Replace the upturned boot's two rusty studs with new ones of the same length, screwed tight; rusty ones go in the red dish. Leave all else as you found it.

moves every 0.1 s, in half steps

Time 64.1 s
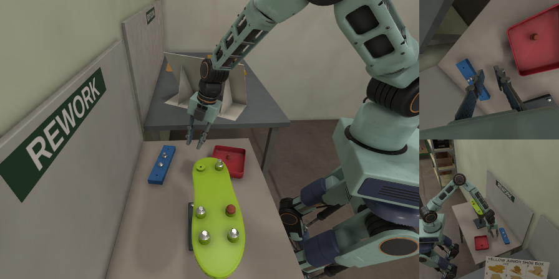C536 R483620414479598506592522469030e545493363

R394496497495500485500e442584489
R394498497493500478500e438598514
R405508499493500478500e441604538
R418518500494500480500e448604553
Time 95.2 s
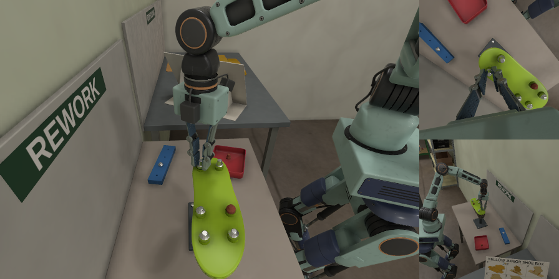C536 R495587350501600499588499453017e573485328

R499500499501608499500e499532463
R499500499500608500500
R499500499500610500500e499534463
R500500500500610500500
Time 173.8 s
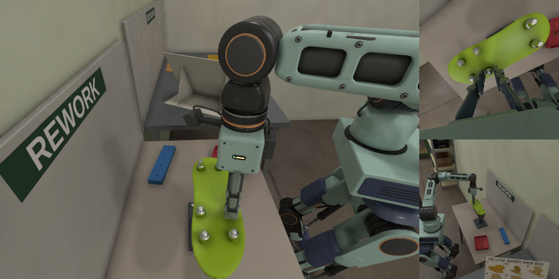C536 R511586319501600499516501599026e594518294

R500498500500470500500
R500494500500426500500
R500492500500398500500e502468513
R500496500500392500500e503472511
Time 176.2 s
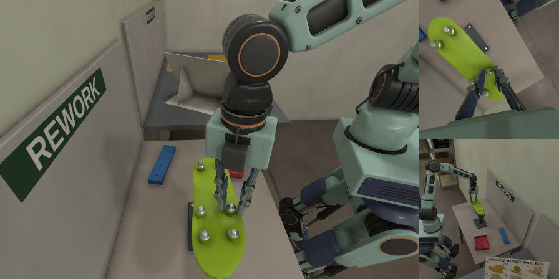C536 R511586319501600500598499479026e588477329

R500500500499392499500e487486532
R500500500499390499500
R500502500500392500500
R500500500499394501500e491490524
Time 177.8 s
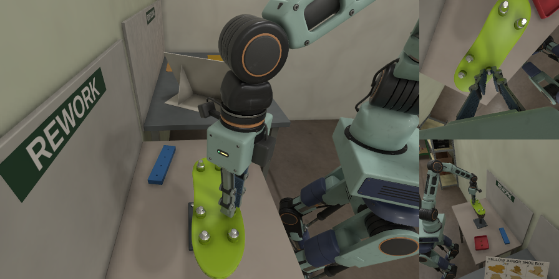C536 R511586319502600500562499578017e584474338

R500500500500602500500e512510473
R500500500500610500500
R500500500501608501500
R500500500500608500500e514516464
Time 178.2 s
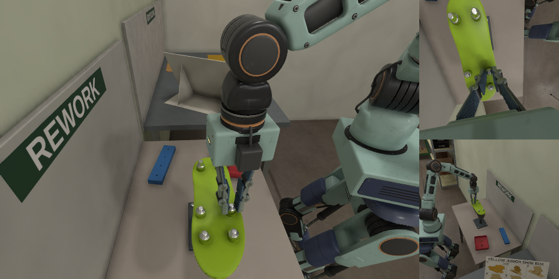C536 R511586319501600500600499509017e587476332

R500500500500608500500
R500500500503608500500
R500500500501608499500e513524463
R500500500501610499500
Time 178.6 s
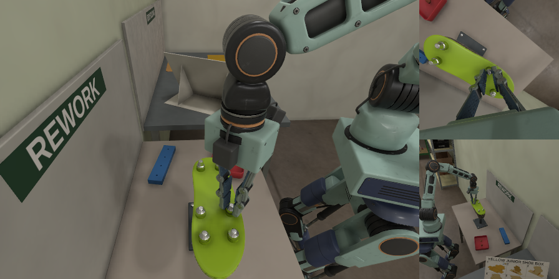C536 R511586319501600499574499433017e590480324

R500500500501610499500e513530457
R500500500500610500500
R500500500501610499500e510532460
R500500500501608499500
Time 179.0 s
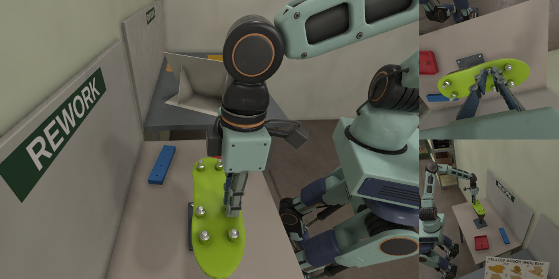C536 R511586319501600499499499400017e593487315

R500500500500608500500e509536464
R500500500500608500500
R500500500501608499500e506540464
R500500500500610500500
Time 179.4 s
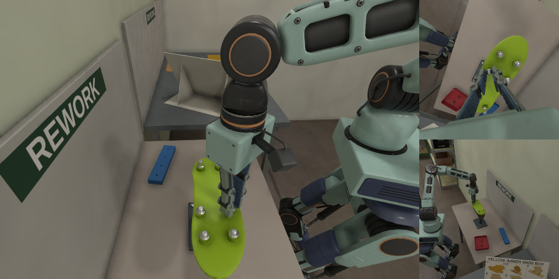C536 R511586319501600499426500433017e594495308

R500500500500612500500e503540470
R500500500501608499500
R500500500500610500500e500540473
R500500500500610500500
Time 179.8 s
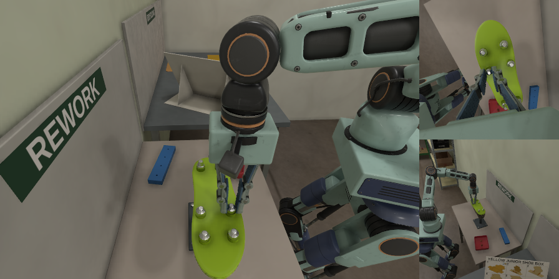C536 R511586319500600499401501511017e595503301

R500500500500610500500e496540477
R500500500500610500500
R500500500500608500500e497536483
R500500500500610500500
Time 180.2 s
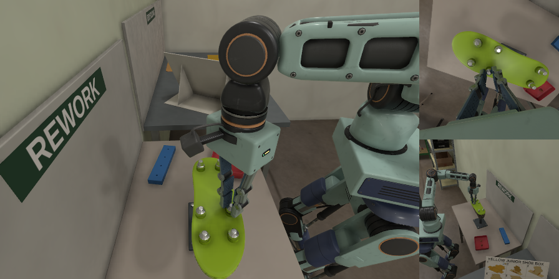C536 R511586319500600499441501580017e595511297

R500500500500612500500e494536486
R500500500500610500500
R500500500500580500500
R500500500500536500500
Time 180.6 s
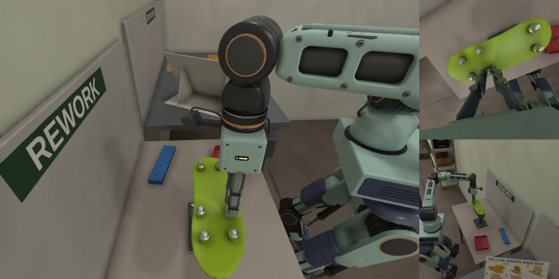C536 R511586319500600499512501599017e594518294

hold
hold
R500500500500500500510
R500500500500500500508
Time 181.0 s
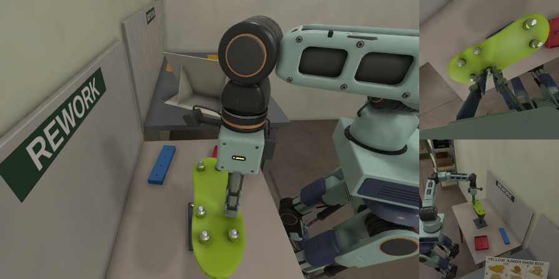C536 R511586319500600499516501599018e594518294

hold
hold
R499500501500488500500e496504499
R500500500500448500500
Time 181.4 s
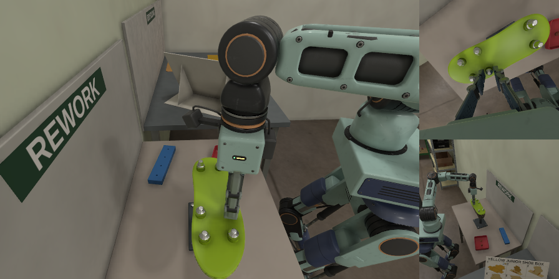C536 R510586319500600499512501599025e594518294

R500500500500410500500
R500500500500394500500e502468513
R500500500500392500500
R500500500500390500500e502468515
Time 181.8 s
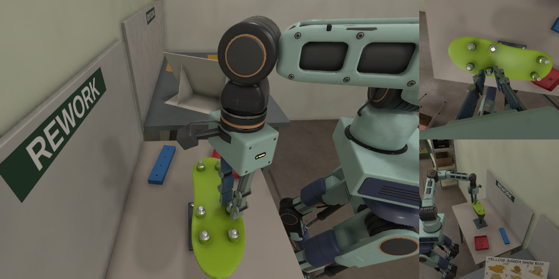C536 R510586319501600499441501581025e595511297

R501498501500390500500
R500500500500390500500e501464520
R500500500500392500500
R500500500500392500500e498464523
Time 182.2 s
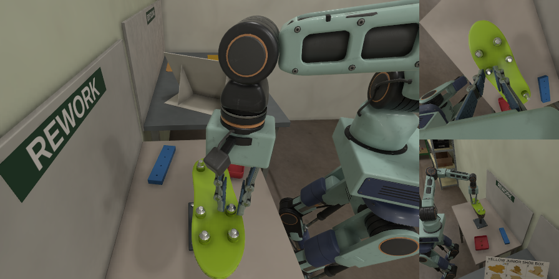C536 R511586319501600499401501511025e595503301

R500498500500390500500
R500500500500392500500e498464526
R500500500500390500500
R500500500500390500500e496464531
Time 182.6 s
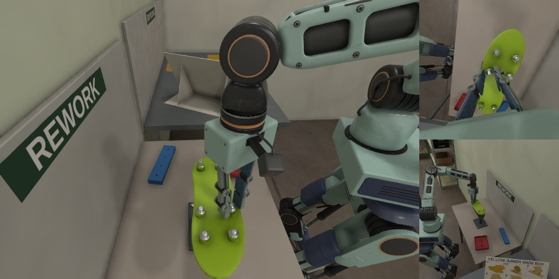C536 R511586319501600500425501434025e594495307

R500498500500390500500
R500500500500390500500e494466533
R500500500500392500500
R500500500500392500500e491468536
